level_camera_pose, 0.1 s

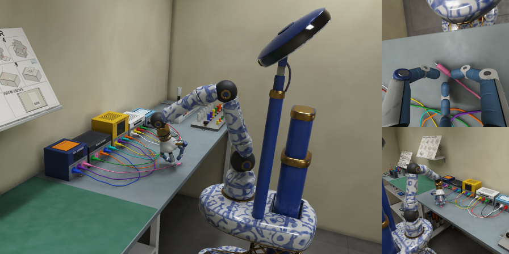R -16 752 1620, 35 90 25, -73 43 -53, 23, tips 0 -20 133, 17 10 133, -17 10 133. Base. Camera 1573, 3 33 94, 100 -8 0
R496688655535590525427543447023t500500500i500500500m500500500 B500500500

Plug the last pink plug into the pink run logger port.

R497690655535590526427544448024
